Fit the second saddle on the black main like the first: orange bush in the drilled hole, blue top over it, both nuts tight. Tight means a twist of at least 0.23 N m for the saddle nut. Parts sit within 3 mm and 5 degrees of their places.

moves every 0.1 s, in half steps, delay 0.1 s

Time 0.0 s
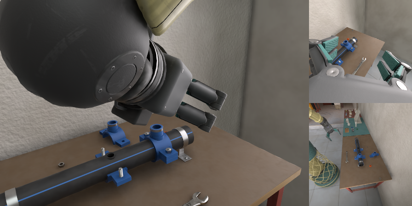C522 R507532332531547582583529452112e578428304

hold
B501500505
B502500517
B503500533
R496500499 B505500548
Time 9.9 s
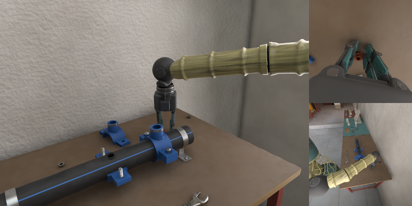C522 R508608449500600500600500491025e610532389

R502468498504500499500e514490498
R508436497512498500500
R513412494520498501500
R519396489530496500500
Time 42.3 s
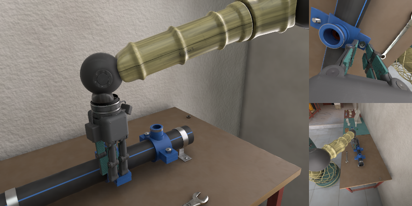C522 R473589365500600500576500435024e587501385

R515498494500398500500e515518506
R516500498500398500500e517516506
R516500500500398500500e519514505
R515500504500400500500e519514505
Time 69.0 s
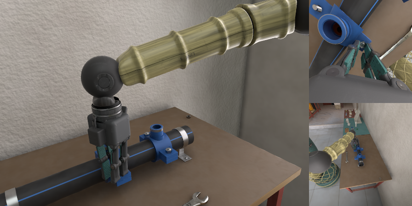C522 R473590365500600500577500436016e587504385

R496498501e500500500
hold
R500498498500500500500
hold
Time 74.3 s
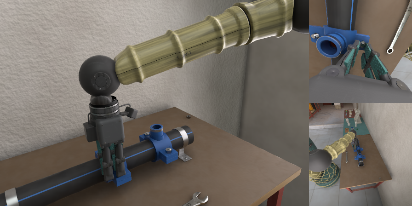C522 R471590367500600500545499411016e586504385

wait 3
R500502500
hold
hold
R500502500500504500510
R500502500500504500509
hold
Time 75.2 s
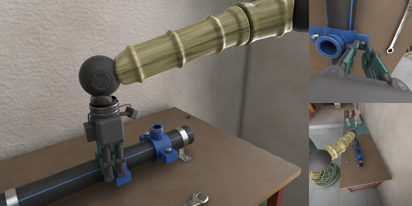C522 R471590366500600499544499410026e586504385

hold
R500498502
R500488500
R500472502
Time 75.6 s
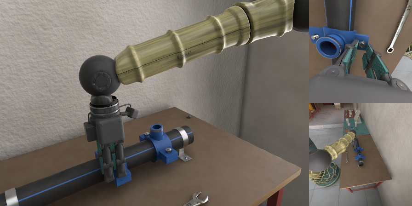C522 R471590367500600499543499410025e586503385

R503452504502498502500
R508434513505492503500e526472498
R518420528509482509500
R531420544516470512500
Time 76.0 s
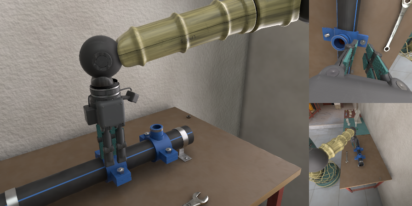C522 R473578369498600502547503412026e589499384

R543424560522456515500
R551438571528448514500
R556452581534446511500e601492499
R559468586535446505510
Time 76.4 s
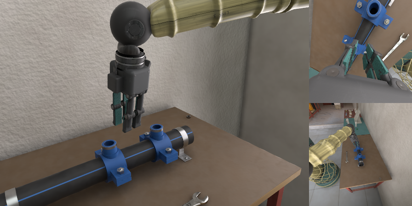C522 R483563383484597518573523435026e607492384

R560480590536446499500
R560490594535446493500
R561496596532448487500
R561504598530448483500
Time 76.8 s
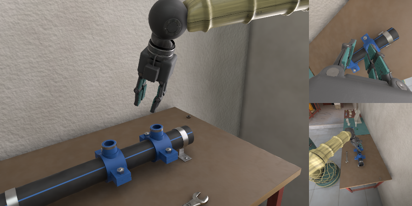C522 R496559403475591534592533478036e627492383

R561512598527448478500e556520494
R561516600522448472500
R559522602516450469500
R559526602509450468500
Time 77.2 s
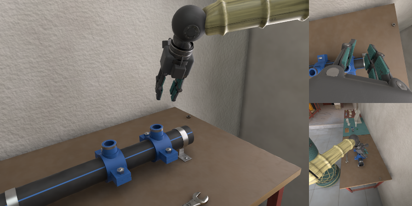C522 R509562426476588540596517521036e639495382

R557534599503448467500
R555538599497448466500
R555546599491448467500e479526511
R550550596485448470500e468536515
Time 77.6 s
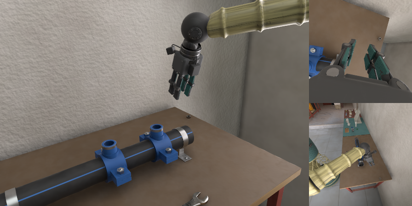C522 R522570448484593532582494557036e641498382

R546560590480450473500e448542520
R541568585478452477500
R538578577477454479500
R532582568480460485500
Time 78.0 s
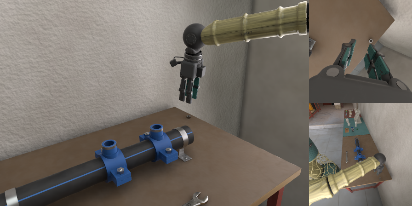C522 R532584468494599512554493584036e630507386

R524584555484470490500
R518574540491480493500
R512552525497490496500
R506528511
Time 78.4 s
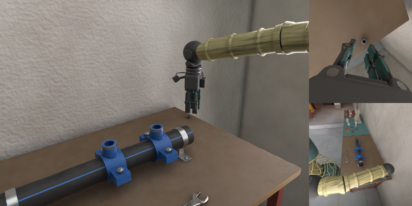C522 R538601480499600500536500593036e615520389

R500510502
hold
hold
hold
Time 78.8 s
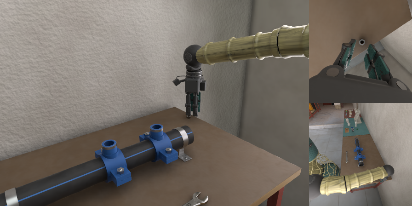C522 R538603481500600501535500594036e613522389

hold
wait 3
R500498500500488500497
R500500502500474498500
R501506504500462498500
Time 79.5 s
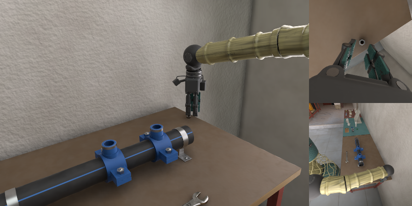C522 R538603481500600501532499595035e613522389

R501512504500454500500
R501516504500464500500
R500518502500480500500
R498516500
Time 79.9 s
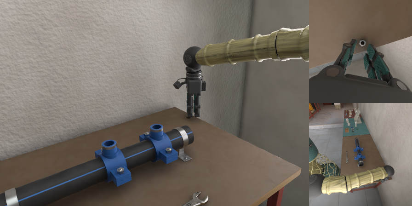C522 R538606482500600501503499600033e612524389

R500510500500498500500
hold
R500500498500500500476
hold
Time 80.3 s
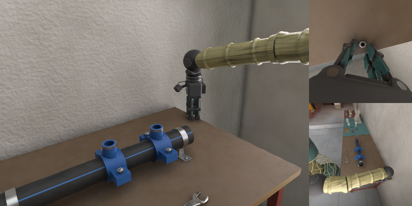C522 R538608482500600500499500600033e611526389

hold
hold
hold
hold
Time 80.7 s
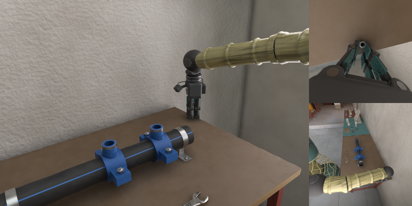C522 R538608482500600500499500600016e611526389

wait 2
R495488495502500502500
R490476489504498501500
R480456475513490504500
R463444457523482507500
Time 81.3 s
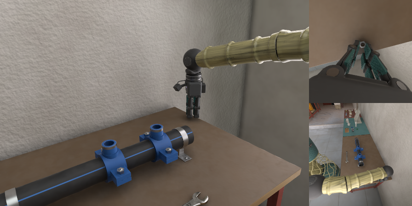C522 R538606481499600502499498600016e613524389

R451442441534474509500
R439448428538468513500e577458487
R432456421536464511500e561470487
R429462417533464507500
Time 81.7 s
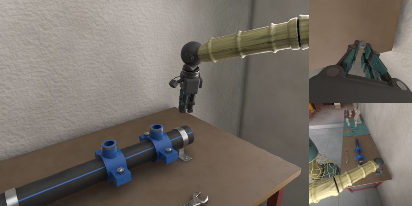C522 R527595469491596525482474595016e629513387

R425466418527464504500
R423468416522464501500
R421474415514462496500
R419476415507462493500e466482503
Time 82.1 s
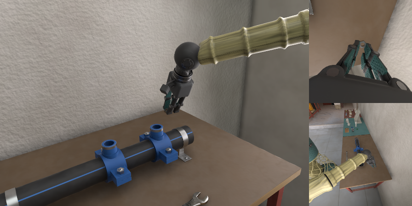C522 R511587451478588541459453578016e633507386

R417478417498462488500e448486506
R415480417491462483500e430484506
R415484417485464478500e414482505
R415488419480464475500e399486503
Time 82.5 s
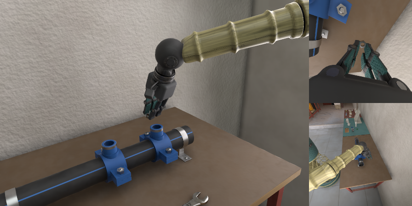C522 R494582432475590535434458562016e622503386

R414492422476464471500e387492498
R416496423471466470500e376506496
R423502426474472472500e381512491
R432508433479478479500e393510487
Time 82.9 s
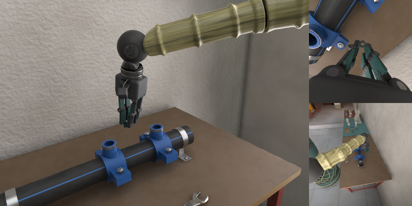C522 R475580415489599512413484547016e598502386

R450508451486484486500e426510489
R471506470493492493500
R488504486
hold
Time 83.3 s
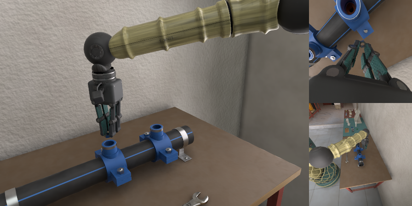C522 R464582404500600500407500536016e581504384

hold
hold
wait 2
R502500502
hold
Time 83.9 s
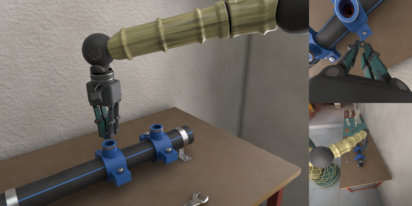C522 R464582403500600500407500536016e580504384

hold
hold
R497502492
R494504487
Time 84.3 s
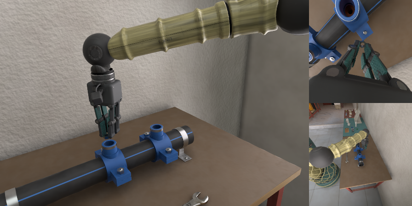C522 R464582403500600500407500536016e581504384

R491508481
R490512475
R491516477
R494516485
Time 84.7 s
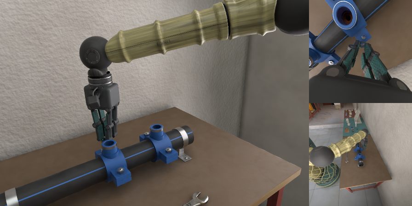C522 R462584400500600500407500536016e579504383

R497512492
R499512496
R500510498
R500510500
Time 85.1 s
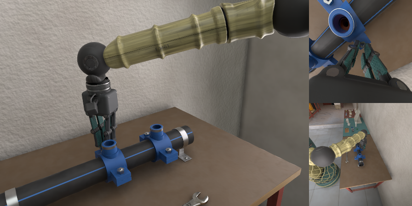C522 R461587397500600500407500536016e578506383

R500508500
R500506500
hold
hold
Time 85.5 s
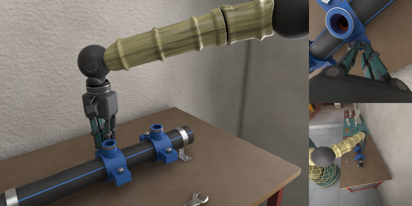C522 R461589397500600500407500536016e578506384

R506502497500534500500
R509500495500568500500
R511500492500578500500
R509500493500574500510
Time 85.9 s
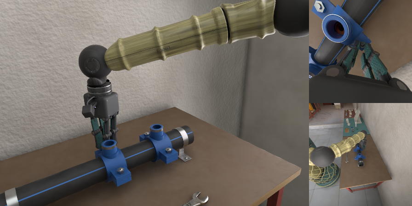C522 R462589397500600500419500559016e579505383

R505500495500546500508
R502500498500516500500
hold
hold
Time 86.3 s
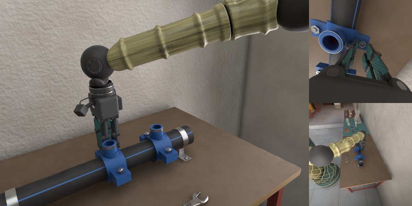C522 R464589396500600500445499583024e580502383

R489498494
R480498485
R469498478
R464498477
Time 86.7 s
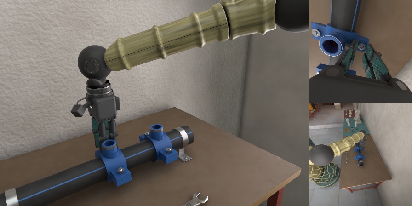C522 R462589394500600500445500583024e578502383

R475500483
R488502490500500500485
R495500497
hold
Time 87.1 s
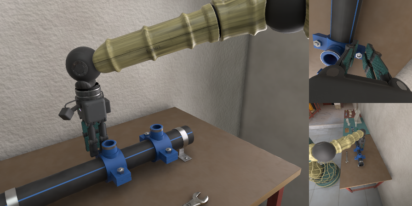C522 R456589391500600500445500583019e573503381

hold
R498500500500506500500
R497500507500544500500
R494500511500586500500e484464486
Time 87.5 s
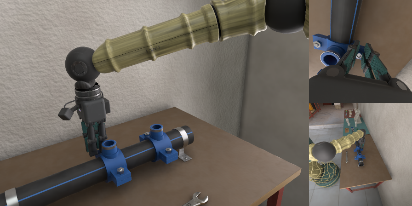C522 R456589391500600500446500584016e572502381

R496500515500604500500e474440477
R498500516500606500500e479446479
R503500518502606500500
R507500517502606498500
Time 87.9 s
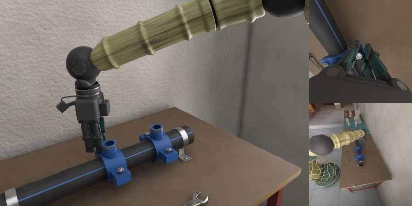C522 R455589394500600500516500599016e568493378

R508500515502606498500
R512500514502608498500
R514500512502606500500
R515500508502606498500
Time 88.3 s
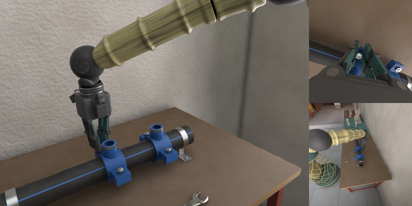C522 R457589396500600500583500556016e567488375

R517500506502606498500
R518500501502608498500
R518500499502608498500e486456476
R518500495500606498500e484454472
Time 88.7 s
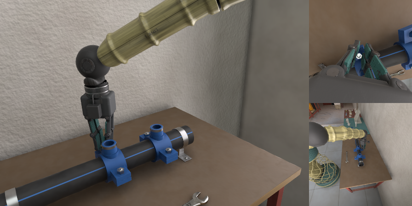C522 R460589397499600500598500478016e566480372

R515500494500604498500
R511500494500578498500
R508498499499536496500
hold
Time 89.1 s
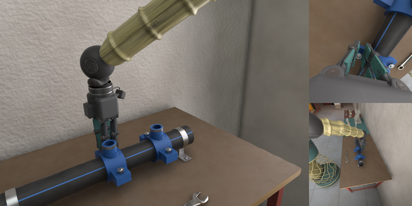C522 R463589395499600500559500419016e564471367

hold
R505498503502498498510
R505498503502498498508
hold
